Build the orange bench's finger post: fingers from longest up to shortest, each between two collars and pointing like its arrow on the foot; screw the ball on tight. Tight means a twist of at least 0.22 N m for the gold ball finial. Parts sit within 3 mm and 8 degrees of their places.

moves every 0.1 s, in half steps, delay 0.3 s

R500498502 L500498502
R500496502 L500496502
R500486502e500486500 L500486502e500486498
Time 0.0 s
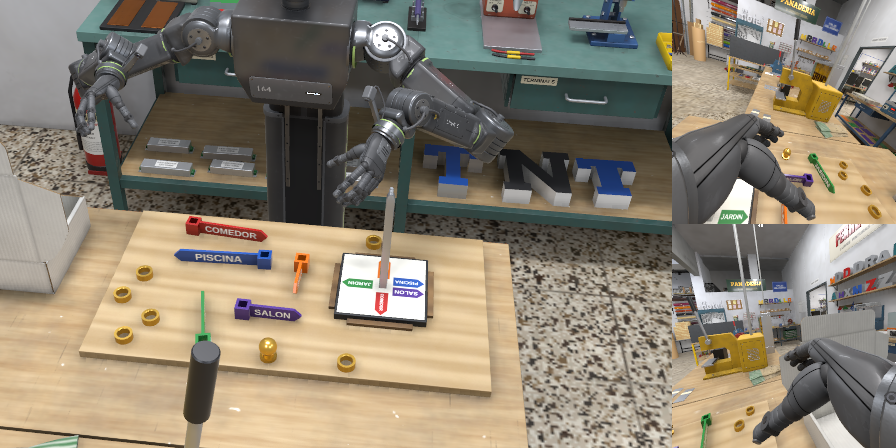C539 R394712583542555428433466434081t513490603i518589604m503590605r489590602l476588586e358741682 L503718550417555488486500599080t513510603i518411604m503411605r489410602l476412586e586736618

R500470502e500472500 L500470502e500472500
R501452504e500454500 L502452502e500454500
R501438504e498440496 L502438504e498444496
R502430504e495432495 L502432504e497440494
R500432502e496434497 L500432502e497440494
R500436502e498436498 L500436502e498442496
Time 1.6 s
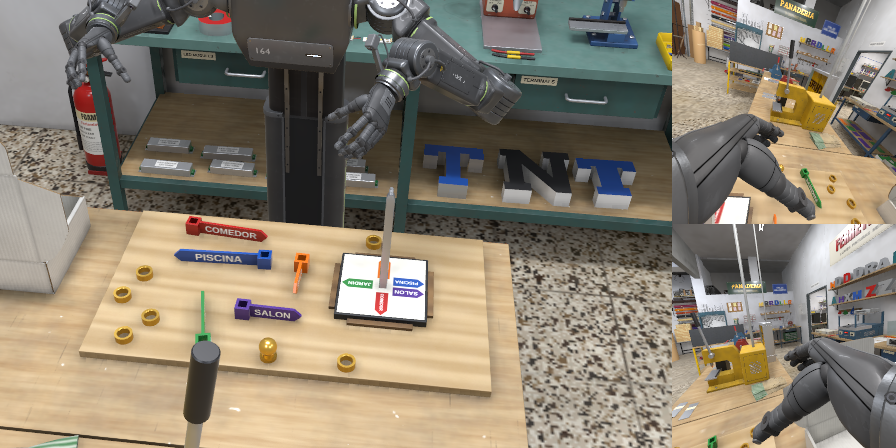C539 R394685583543555429433466434081t513490603i518589604m503590605r489590602l476588586e357714681 L503690550417555488486500599080t513510603i518411604m503411605r489410602l476412586e585710617

Re504482501 L500482502
hold
hold
hold
R501498504
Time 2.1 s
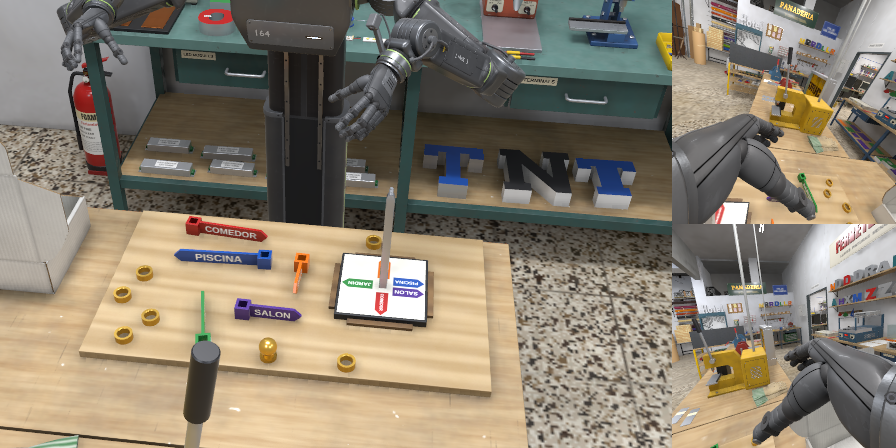C539 R393676583542555428433466434081t513490603i518589604m503590605r489590602l476588586e358705682 L503682550417555488486500599080t513510603i518411604m503411605r489410602l476412586e586700618

hold
hold
B501503500
B506512501
B512526503
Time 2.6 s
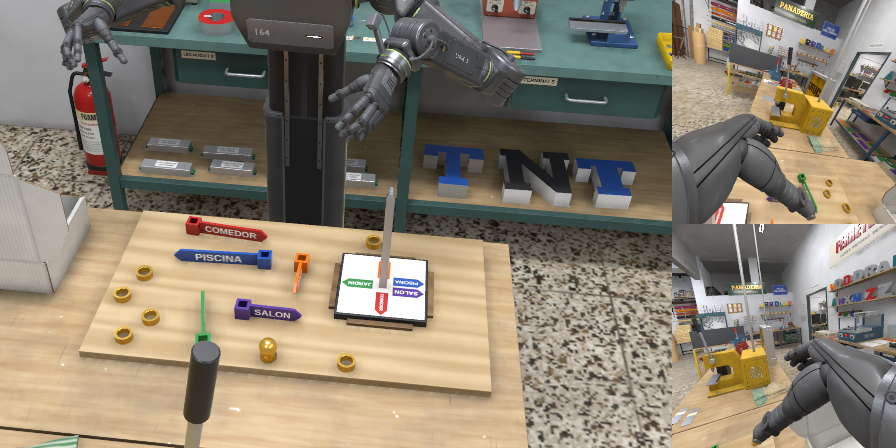C539 R393676583543555428433466434081t513490603i518589604m503590605r489590602l476588586e358705682 L503682550417555488486500599080t513510603i518411604m503411605r489410602l476412586e586700618

B518539504
B522548505
B525554505
B526556506
B525554505
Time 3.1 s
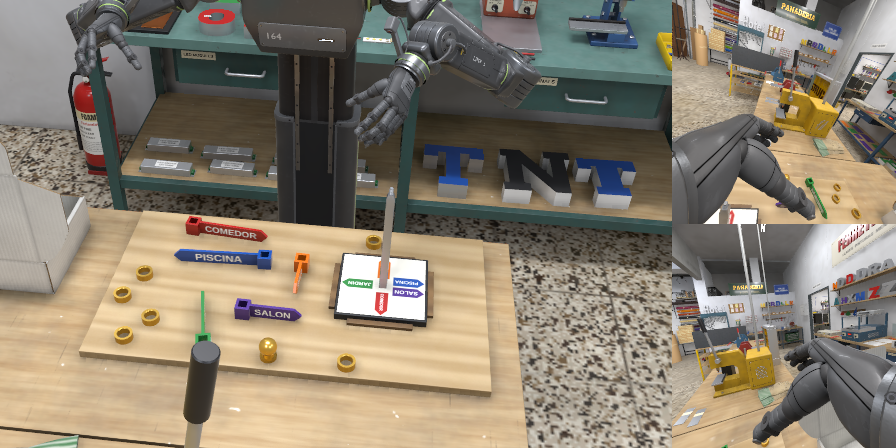C539 R404676576543555429433466433081t513490603i518589604m503590605r489590602l476588586e366705675 L514681544418555487485500599080t513510603i518411604m503411605r489410602l476412586e595700613

B522548505
B517538504
B512526503
B506512501
hold
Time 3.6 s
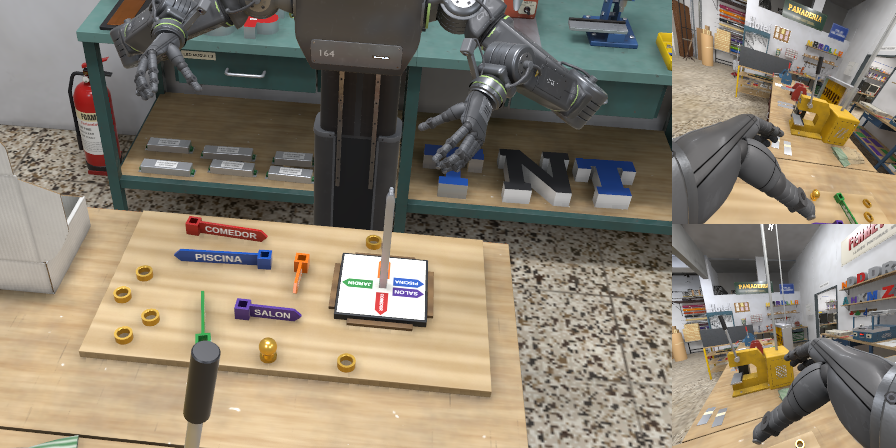C539 R434676557544556430435466432081t513490603i518589604m503590605r489590602l476588586e392705657 L544682527417555486483500599080t513510603i518411604m503411605r489410602l476412586e622700599

hold
hold
hold
hold
hold
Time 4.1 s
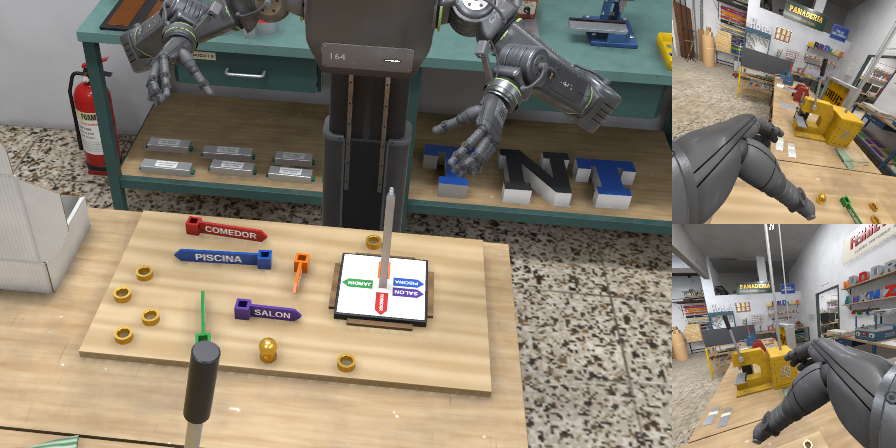C539 R437676555545555430435466432081t513490603i518589604m503590605r489590602l476588586e399706653 L547681525418555486483500599080t513510603i518411604m503411605r489410602l476412586e629700595

hold
hold
hold
Rm500497500
Ri498500500m500480498r500487501l500496502
